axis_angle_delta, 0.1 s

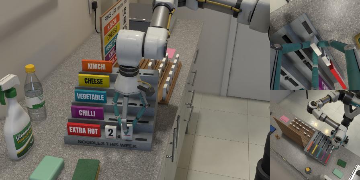R 484 53 74, 5 -3 -100, 82 58 2, 16, tips 0 -15 198, 12 6 199, -12 8 201. Base. Camera 227 921 728, 22 -84 -49, -97 -26 0

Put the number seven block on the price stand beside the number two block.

position: 0.0 0.0 -0.8; gripper: 0.2; thumb: 0.0 0.2 0.0; index: -0.8 -0.5 -0.3; middle: 0.4 0.0 -0.1
base: 0.0 0.0 0.0
